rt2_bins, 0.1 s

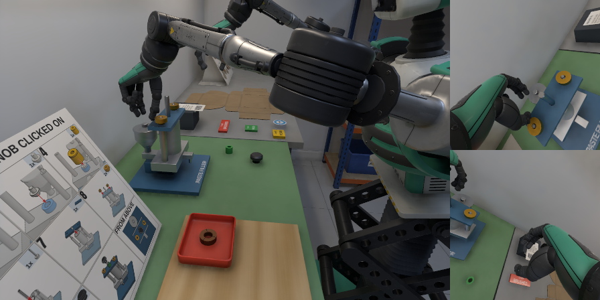R 582 -154 271, 1 0 -100, 100 -6 1, 42, tips 15 18 124, 24 76 126, 6 75 125, -10 40 66, -21 39 60. L 678 104 195, 1 0 -100, -93 37 -1, 35, tips 8 -26 122, 24 -76 125, 6 -76 125, -10 -40 66, -22 -39 59. Base. Camera 358 685 422, 19 -87 -46, -98 -22 2

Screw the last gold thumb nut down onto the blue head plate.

0 128 128 128 128 128 128 142 128 128 128 128 128 128 128 128 128 128 128 128 128 128 128 124 125 128 128 128 128 152 129 130 129 128 128 128 128 128 128 128 128 128 128 128 128 128 128 128
